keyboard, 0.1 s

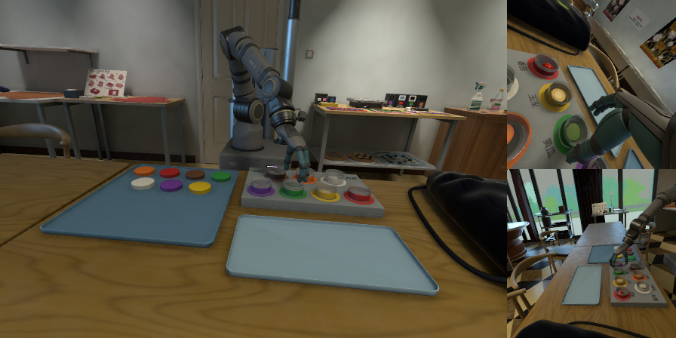R 111 218 559, 1 100 -3, 33 -3 -94, 70, tips 13 -3 105, 20 81 105, 6 80 105. Base. Camera 299, 2 36 93, 100 -4 0

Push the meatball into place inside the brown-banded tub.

> a3 r4 w11 k3 e1 l1
